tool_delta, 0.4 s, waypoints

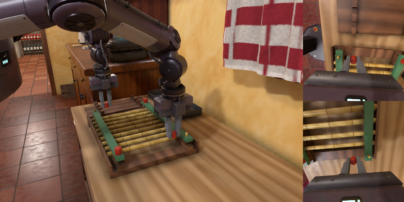R 58 345 636, 0 100 0, 91 0 41, 19. L -204 344 909, 1 100 0, 92 -1 40, 19. Base. Camera 430, -1 35 94, 100 3 0

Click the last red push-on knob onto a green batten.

R503550477500500500481 L500452478500501500481 B499499500
